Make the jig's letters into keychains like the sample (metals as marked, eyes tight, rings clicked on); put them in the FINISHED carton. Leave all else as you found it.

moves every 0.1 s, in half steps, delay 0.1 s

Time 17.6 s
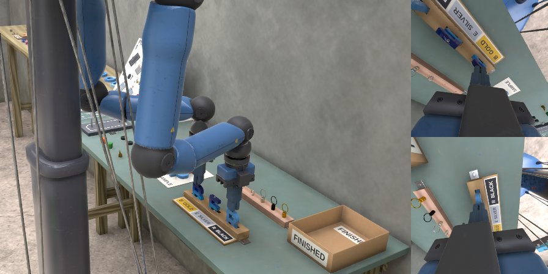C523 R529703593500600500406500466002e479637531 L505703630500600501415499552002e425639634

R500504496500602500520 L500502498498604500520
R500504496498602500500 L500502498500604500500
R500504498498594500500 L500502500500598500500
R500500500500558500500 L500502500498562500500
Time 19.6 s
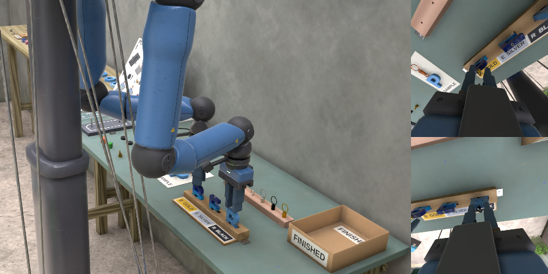C523 R529703592500600500572500430022e478637531 L505703630500600500488500401022e425639633

R500500500500392500500 L500500500500390500500
R498500500500392500500 L500500500498390500500
R500500500500390500500 L500500500498390500500
R500500500500390500500 L498500500500390500500
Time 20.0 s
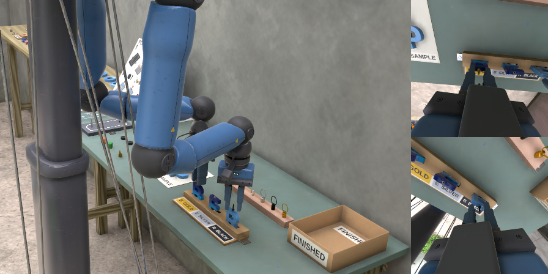C523 R529703592500600500600500507022e478637531 L505703630500600500566500425022e425639633

R500500500500390500500 L498500500500390500500
R500500500500390500500 L500500500500392500500
R500500500500390498500 L500500500500390500500
R500500500500390498500 L500500500500390500500
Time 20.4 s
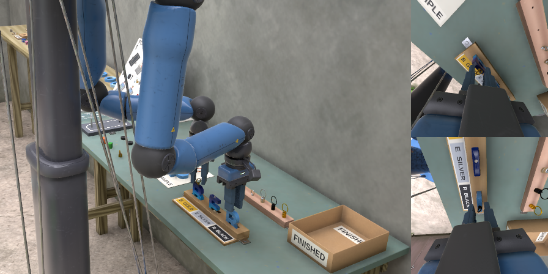C523 R529703592500600500562500579022e478637531 L505703630500600500600500499022e425639633

R500500500500392500500 L500500500500392500500
R500498500500392500500 L500498500500390500500
R500498500500390500478 L500498500500390500478
R498500498500390500500 L500500500500390500500
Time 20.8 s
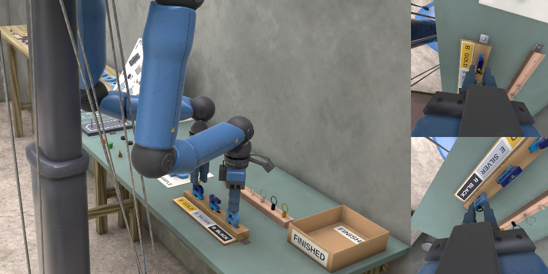C523 R529702592500600500483500599022e478637531 L505702630500600500568500573022e425639634

R500500500500398500500 L500500500500398500500
R500500500500436500500 L500500500500438500500
L500500500500478500500
hold
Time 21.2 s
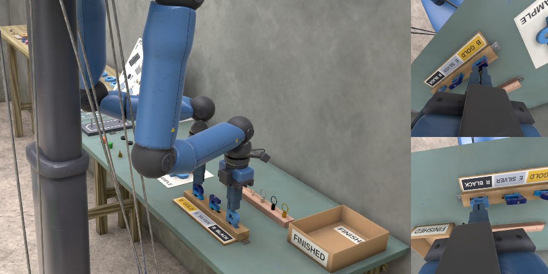C523 R529702592500600500438500579002e478637531 L505703630500600500525500597002e425639634

hold
hold
hold
R500502500500516500500 L500500500500518500500
R500502500500538500500 L500502500500538500500
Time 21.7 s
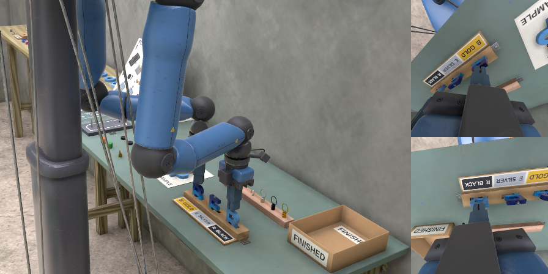C523 R529703592500600500446500584002e478637531 L505703630500600500534500594002e425639633

R500502498500568500500 L500502500500568500500
R500502498498592500500 L500502500500594500500
R500502500498604500500 L500502500500604500500
R500502500500608500500 L500502500500606500500
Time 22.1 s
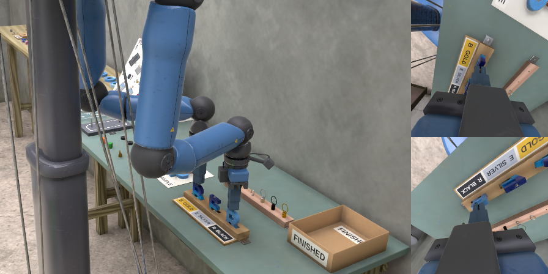C523 R529703592500600500502500600002e478637531 L505703630500600500581500559002e425639633

R500502498500608500500 L500502500500608500500
R500502498500608500500 L500502500500608500500
R500502498500608502500 L500502500500608500500
R500502498498608502500 L500502500500608500500
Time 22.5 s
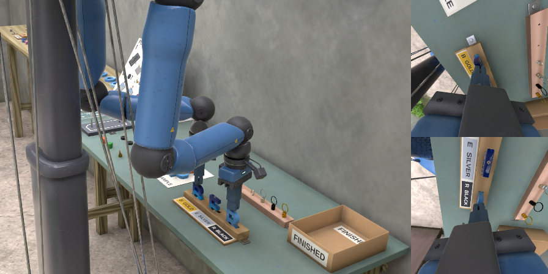C523 R529703592500600501575499566002e478637531 L504703630500600500598500481002e425639633

R500502498498606500500 L502502500500606500500
R500502498498606500500 L502502500500606500500
R500502498498608500500 L502502500500608498500
R500502498500608500500 L502502500500608498500
